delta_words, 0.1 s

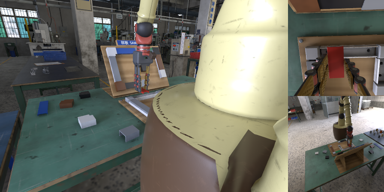R -5 222 717, -2 100 0, 83 2 56, 35. Base. Camera 307, 1 36 93, 100 -2 0

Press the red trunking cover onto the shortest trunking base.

R right 64 down 5 away 17 cw 1 tipright 1 close 35 B500500500
